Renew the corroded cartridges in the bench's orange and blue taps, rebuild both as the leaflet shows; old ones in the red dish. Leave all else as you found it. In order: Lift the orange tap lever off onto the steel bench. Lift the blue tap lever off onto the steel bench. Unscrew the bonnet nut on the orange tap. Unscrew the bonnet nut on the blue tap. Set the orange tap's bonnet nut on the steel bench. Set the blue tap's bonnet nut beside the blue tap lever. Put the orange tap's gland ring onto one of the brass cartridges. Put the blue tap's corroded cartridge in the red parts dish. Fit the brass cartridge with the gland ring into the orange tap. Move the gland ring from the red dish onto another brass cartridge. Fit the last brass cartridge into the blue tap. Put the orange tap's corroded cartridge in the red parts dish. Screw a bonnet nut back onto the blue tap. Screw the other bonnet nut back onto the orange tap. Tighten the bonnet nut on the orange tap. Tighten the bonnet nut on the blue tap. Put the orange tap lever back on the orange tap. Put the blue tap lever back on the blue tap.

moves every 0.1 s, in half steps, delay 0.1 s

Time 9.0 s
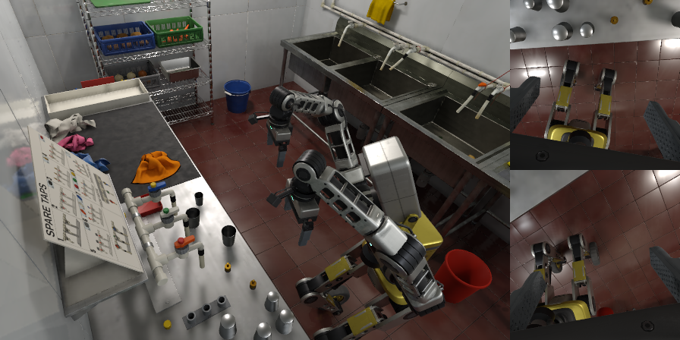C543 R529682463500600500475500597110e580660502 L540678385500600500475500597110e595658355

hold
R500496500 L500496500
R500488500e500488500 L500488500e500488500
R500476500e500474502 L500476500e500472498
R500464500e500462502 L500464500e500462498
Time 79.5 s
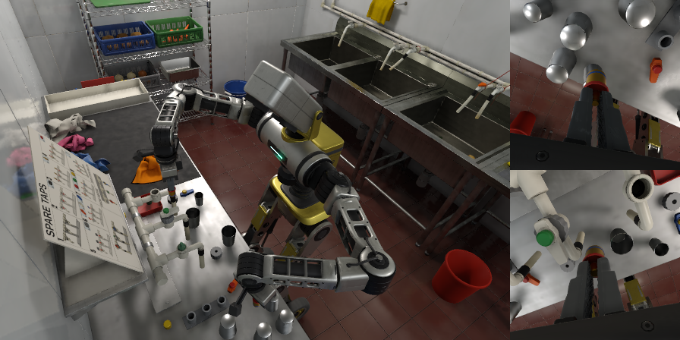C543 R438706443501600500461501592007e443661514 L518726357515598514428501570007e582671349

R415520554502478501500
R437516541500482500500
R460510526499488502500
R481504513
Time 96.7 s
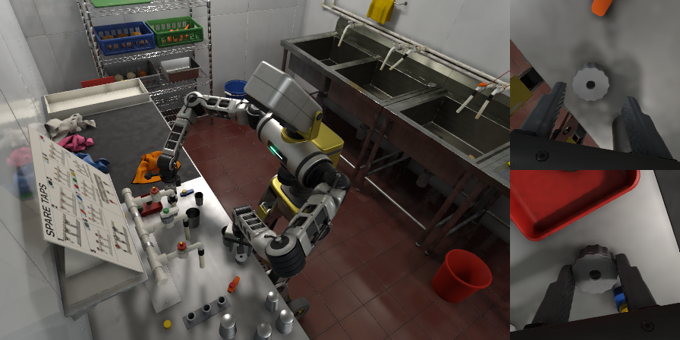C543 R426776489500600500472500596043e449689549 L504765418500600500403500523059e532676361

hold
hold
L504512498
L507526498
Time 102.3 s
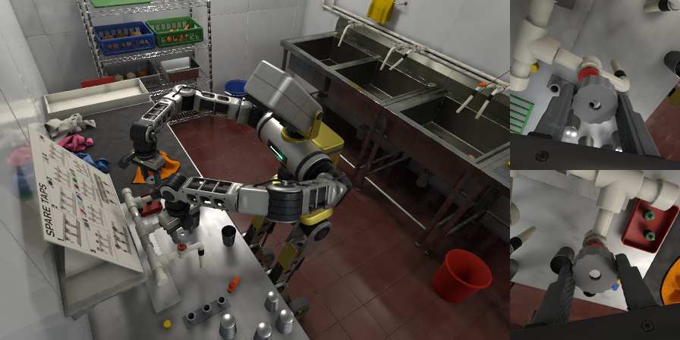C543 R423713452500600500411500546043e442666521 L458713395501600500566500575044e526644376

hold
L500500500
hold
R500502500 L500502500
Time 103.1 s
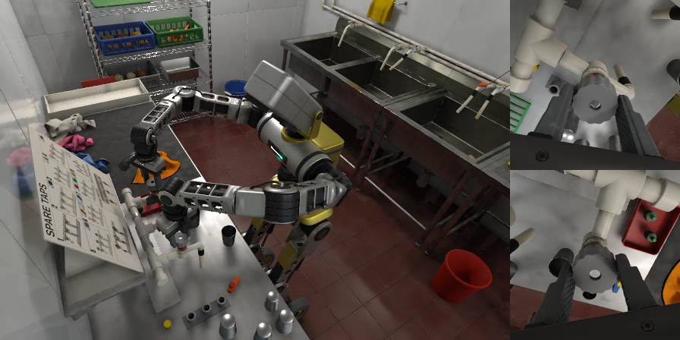C543 R423717453500600500411500546043e442668522 L458717395501600500564500577044e525646376

R500524500 L502524501
R500524500 L500524500
R500522500 L500524500
R500518500 L500520500
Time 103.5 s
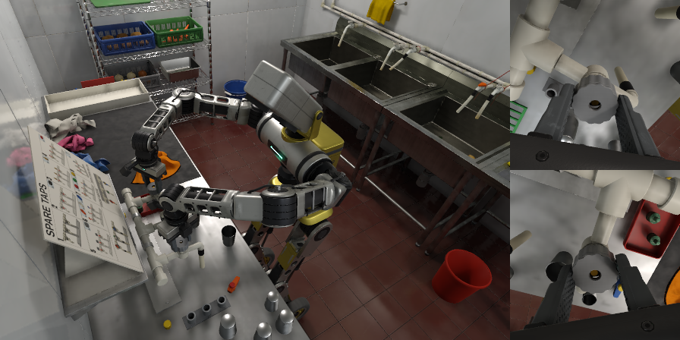C543 R422723452500600500411500547043e442671522 L458723395501600500564500577044e524649375

R500510500 L500510500
L500504500
hold
hold
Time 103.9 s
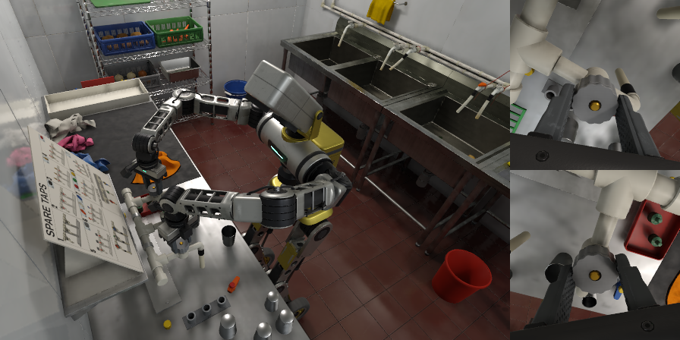C543 R423724452500600500411500546043e442671522 L458724395500600500564500577044e524649375

R500504500499548502500 L500504500500548500500
R500504500500598500500e502490504 L500504500500598500500
R500504500500616500500 L500504500500616500500
R500504500500618500500 L500504500502618501500
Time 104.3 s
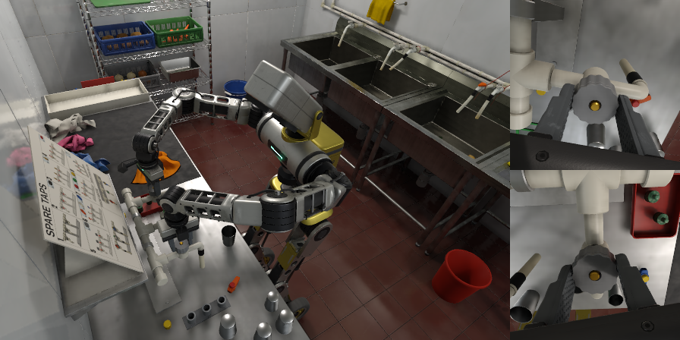C543 R423724453500600500442500581043e442670522 L458724395500600500592500540044e524651374

R500504500500618500500 L500504500502618501500
R500504500500618500500 L500504500500618500500
R500504500500618500500 L500504500500618500500
R500504500500616500500 L500504500500618500500e504512493
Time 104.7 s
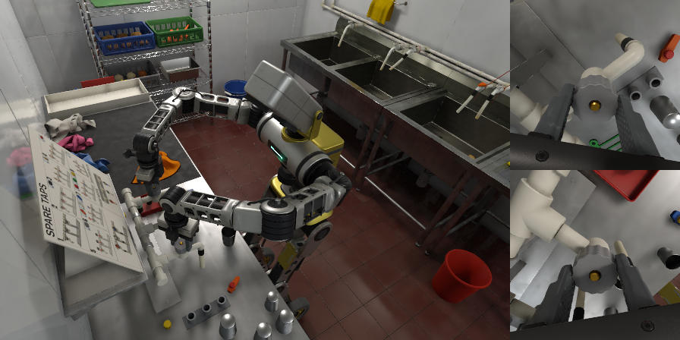C543 R423724453500600500537500593043e442669522 L458724395500600500583500445044e524656371

R500504500500616500500 L500504500500618500500
R498504499500618500500e501490498 L500504500500618500500
R498504499500618500500 L500504500501618498500
R498504499500618500500 L500504500501618498500
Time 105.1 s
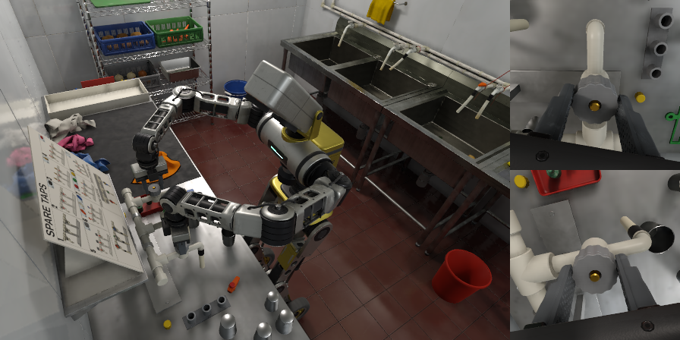C543 R423724453500600500595500531043e442668522 L458724395500600500510500401044e524659370

R498504499500618500500 L500504500500618500500
R498504499499618502500 L500504500500618500500
R498504499499618502500 L500504500501618498500e498508499
R498504499500618500500 L500504500501618498500
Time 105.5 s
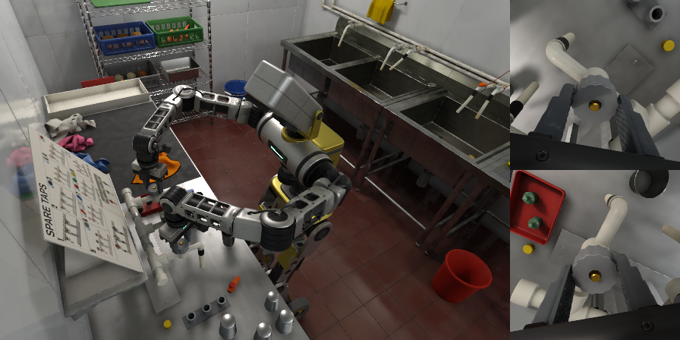C543 R423724453500600500584500446043e442667522 L458724395500600500430500429044e524662369

R498504499500618500500e503486500 L500504500500618500500
R498504499500618500500 L500504500501618498500
R498504499500618500500 L500504500501618498500
R498504499500618500500 L500504500500618500500
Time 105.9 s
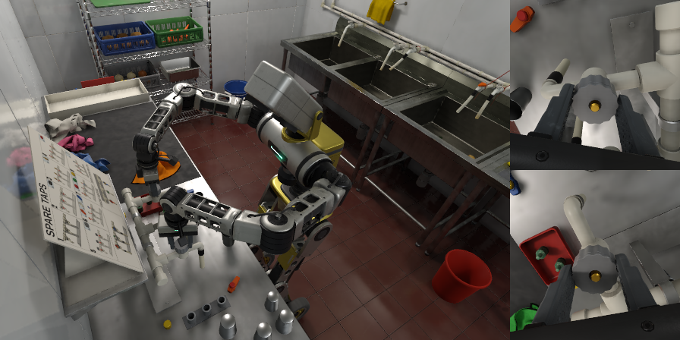C543 R423724453500600500523500403043e442665522 L458724395500600500400500498044e524664368

R498504499500618500500 L500504500500618500500
R497504500500618500500 L500504500501618498500
R497504500500618500500 L500504500500618500500e501502498
R497504500500610500513 L500504500500610500512
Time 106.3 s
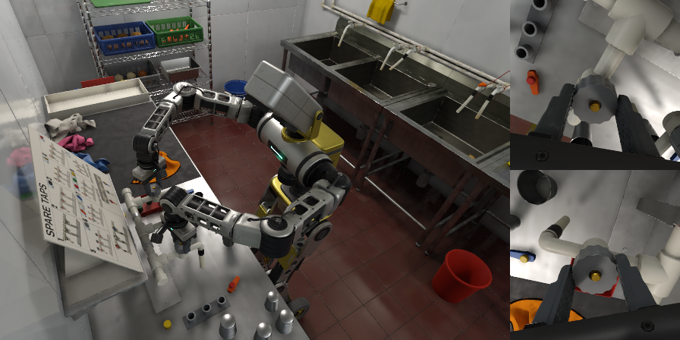C543 R423724453500600500431500428043e443664522 L458724395500600500444500583044e524666367

R497504500500568500500 L500504500500568500500
R498502499500524500500 L500502500500524500500
L500498500
R500498500500492500500 L500498500500492500500
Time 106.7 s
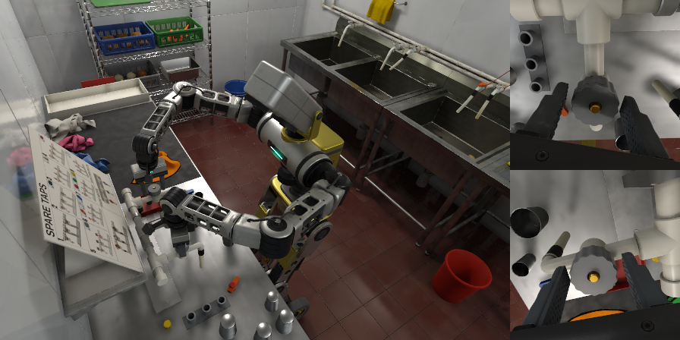C543 R423725452500600500412500452056e443664522 L458725395500600500472500596056e524667367

R500500500500450500500 L500498500500450500500
R500500500500406500500 L500500500500406500500
R500500500500386500500e500502503 L500500500500386500500
R500500500500382500500 L500500500500382500500
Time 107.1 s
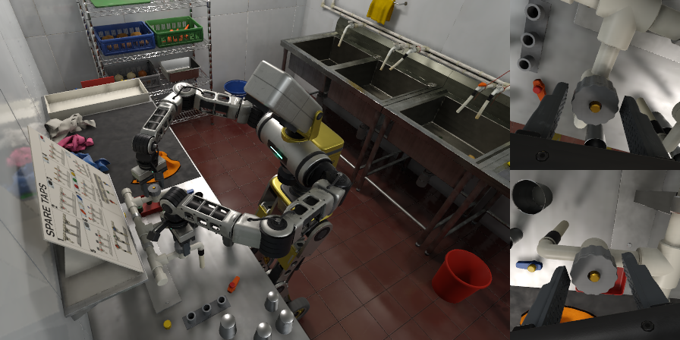C543 R422724453500600500454500411056e442665522 L458724395500600500423500564056e524666368

R500498500500380500500 L500500500500380500500
R500500500500382500500 L500500500500380500500
R500500500500382500500 L500500500500382500500e499484504
R500500500500382500500 L500500500500382500500
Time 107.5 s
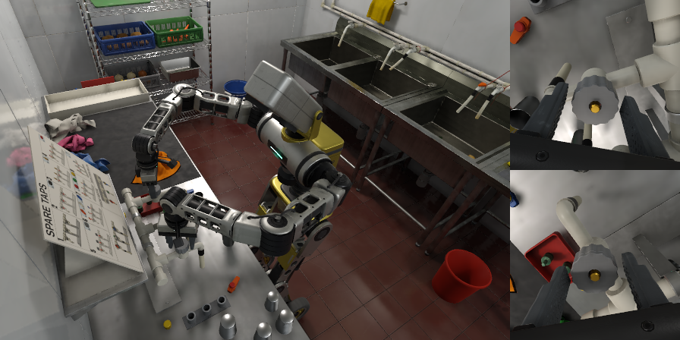C543 R423724452500600500530500405056e442666522 L458724395500600500401500490056e524665368

R500500500499382502500 L500498500500382500500
R500500500500382500500e500502503 L500500500500382500500
R500500500500382500500 L500500500500382500500
R500500500500380500500 L500498500500382500500
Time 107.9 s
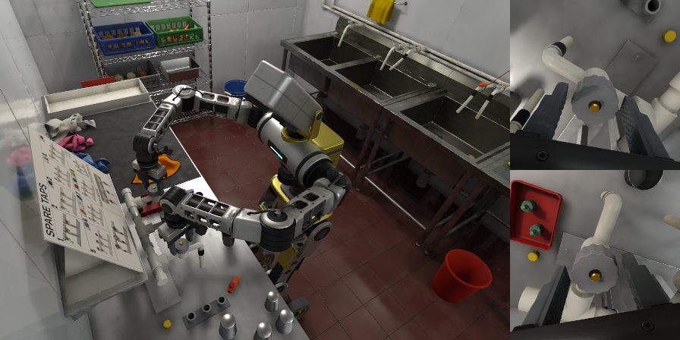C543 R422724452500600500594500465056e442667522 L458724395500600500446500416056e524662369

R502500501500380500500 L500498500500382500500e500484506
R500498500500382500500 L500500500500382500500
R500500500500382500500 L500500500500382500500
R500500500500382500500e500500500 L500500500500382500500
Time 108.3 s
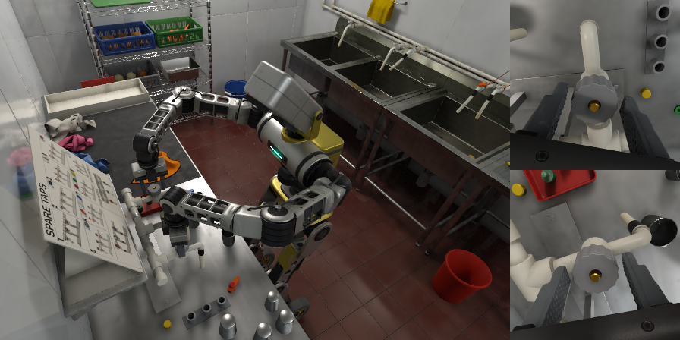C543 R423724453500600500586500552056e442669522 L458724395500600500532500405056e525659370

R500500500500382500500 L500500500500382500500
R500500500500382500500 L502500501500380500500e498480509
R500500500500382500500 L500500500500380500500
R500500500500382500500 L500498500500382500500
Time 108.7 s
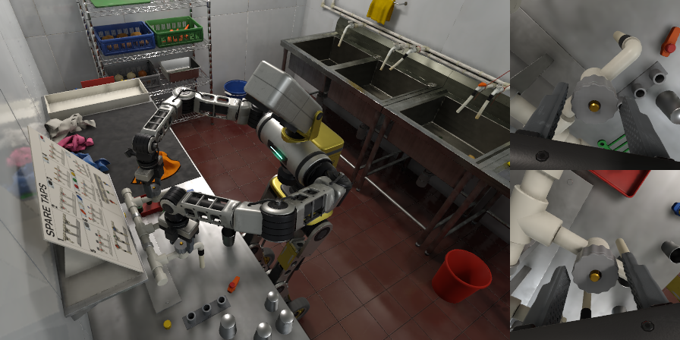C543 R423724453500600500513500599056e442669522 L458724395500600500594500467056e525655371

R500500500502382501500 L500500500501382498500
R500500500500390500500 L500500500501390498500
R500500500500430500500 L500500500500432500500
L500498500500476500500
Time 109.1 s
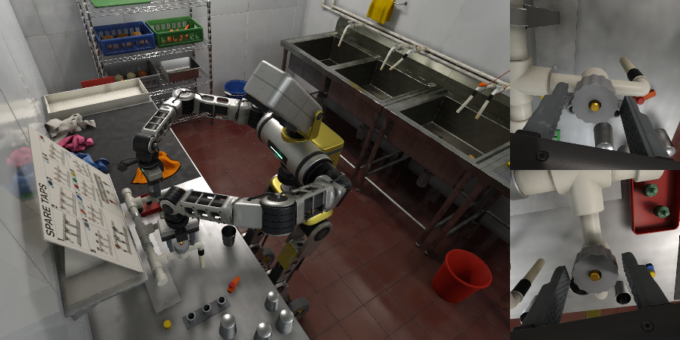C543 R423724453500600500436500577056e442671522 L458724395500600501589500547056e524652373

hold
R500500500500500500500
hold
R500500500500500500460 L500500500498500499460
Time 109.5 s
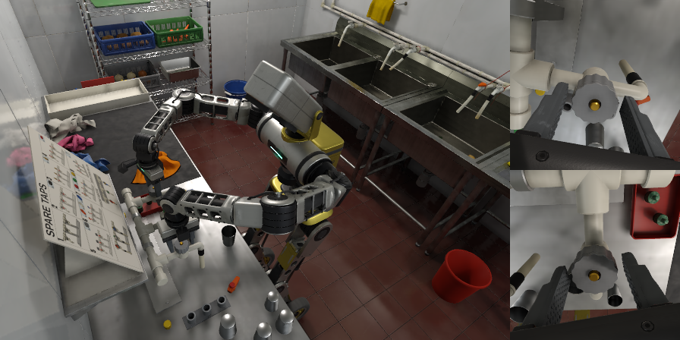C543 R423724453500600500432500574056e442671522 L458724395500600501586500550056e524651373

R500500500500500500460 L500500500500500500460
R500500500500500500460 L500500500500500500460
R500500500500502500490 L500500500500500500490
R500500500500510500490 L500500500500510500490
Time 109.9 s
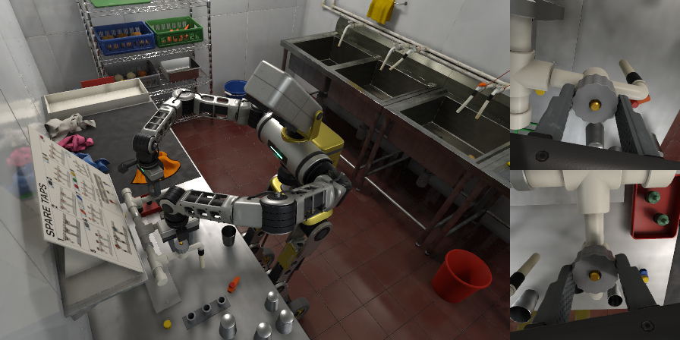C543 R423724453500600500433500574043e442671522 L458724395500600500586500551043e524652373

R500500500500550500490e502490501 L500500500500550500490
R500500500500594500500 L500502500500594500500e500512494
R500500500500614500500 L500502500500614500500
R500500500500618500500 L500502500500618500500
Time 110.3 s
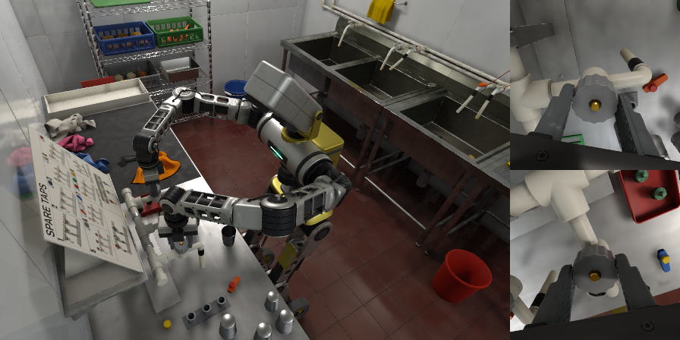C543 R423724453500600500486500599043e442669522 L458724395500600500600500494043e524654372

R500500500500618500500 L500502500500620500500
R500500500500618500500 L500502500500620500500
R500500500500618500500 L500502500500618500500
R498500499500618500500 L500502500500618500500e501510496
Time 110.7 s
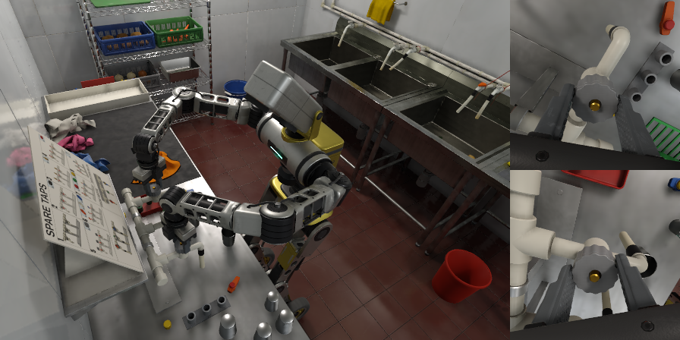C543 R423724453500600500568500573043e442669522 L458724395500600500557500418043e524658370

R498500499500618500500e501490498 L500502500500618500500
R498500499500620500500 L500502500500618500500
R498500499500620500500 L500502500500618500500
R498500499500618500500 L500502500501620498500
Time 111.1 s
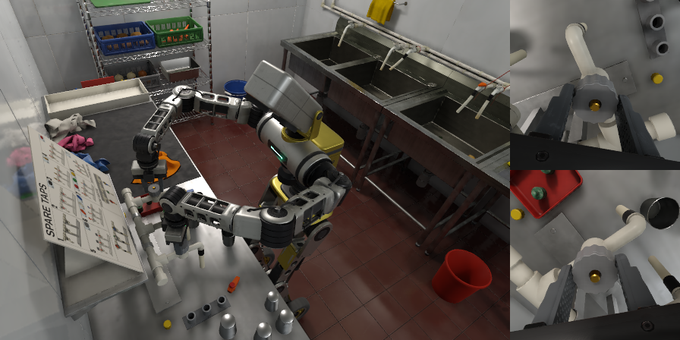C543 R423724453500600500600500492043e442668522 L458724395500600499471499404043e524660369

R498500499500618500500 L500502500501620498500
R498500499500620500500e501492498 L500502500500618500500
R498500499500620500500 L501502498500618500500
R498500499499618502500 L500502500501618498500e501504498
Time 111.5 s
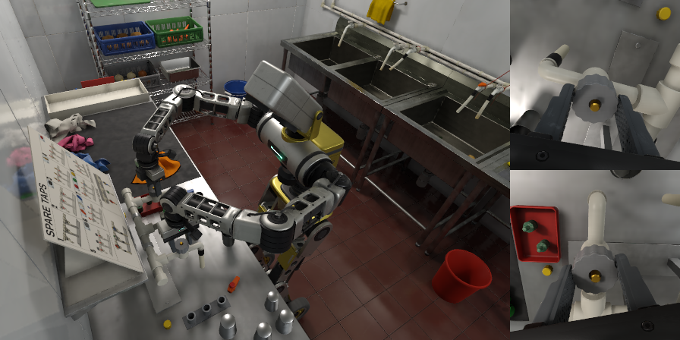C543 R423724453500600500564500423043e442667522 L458724395500600499412499453043e524663368

R498500499499618502500 L500502500501618498500
R498500499500618500500e503486500 L500502500500618500500
R498500499500618500500 L500502500500618500500
R498500499500620500500 L500502500501620498500
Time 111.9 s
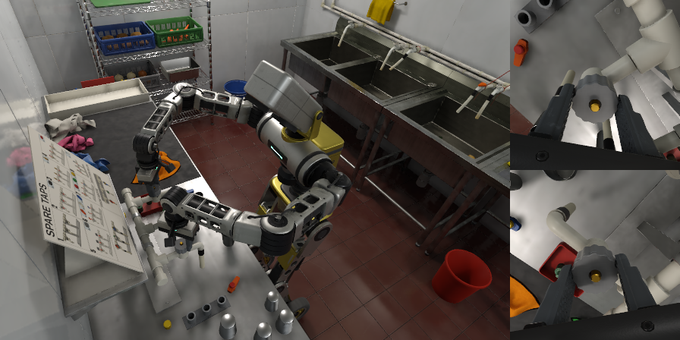C543 R423724453500600500481500402043e442665522 L458724395499600500408500540043e525664368

R497500500500620500500 L500502500500620500500
R497500500500610500513 L500502500500610500512
R497500500500568500500 L500502500500568500500
R500502500500524500500 L500502500500524500500
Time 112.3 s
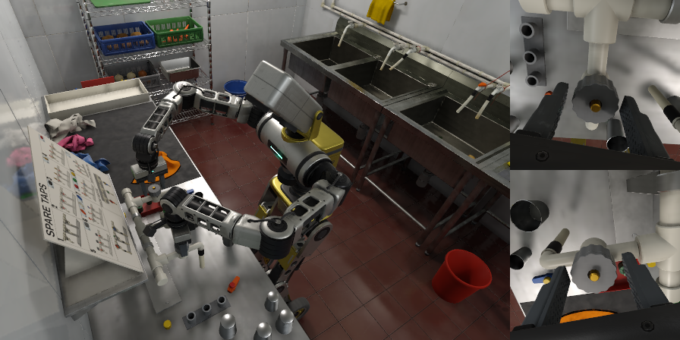C543 R422724453500600500415500448056e443664522 L458724395500600500467500594055e524667367

L500500500
R502500501500490500500 L500500500500492500500
R500500500500450500500 L500500500500450500500
R500500500500406500500 L500500500500404500500e500486503
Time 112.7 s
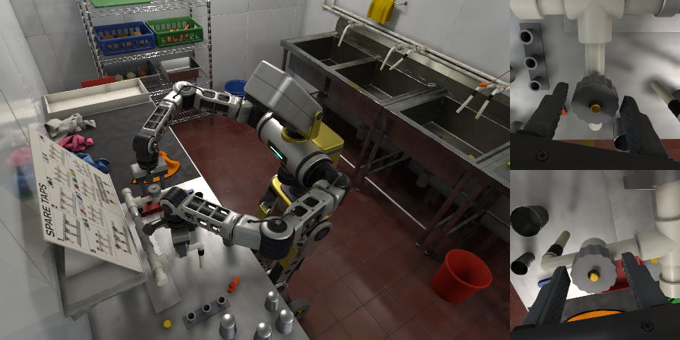C543 R423724453500600500416500445056e443664522 L458725395500600500465500594055e524667367

R500500500500386500500 L499500502500384500500
R500500500500382500500e500500500 L500498500500382500500
R500500500500380500500 L500498500500382500500
R500500500500380500500 L498500499500382500500
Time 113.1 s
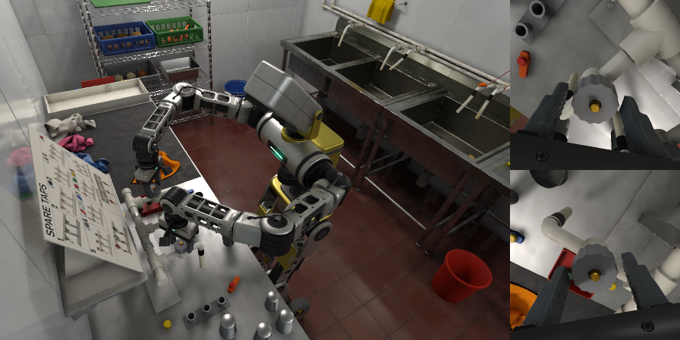C543 R423724453500600500486500401056e442665522 L458724395500600500406500534055e524665368

R500500500500382500500 L500500500500382500500
R500502500500382500500 L500500500500382500500
R500500500499382502500 L500500500500382500500
R500500500499382502500 L500500500500382500500e498484506
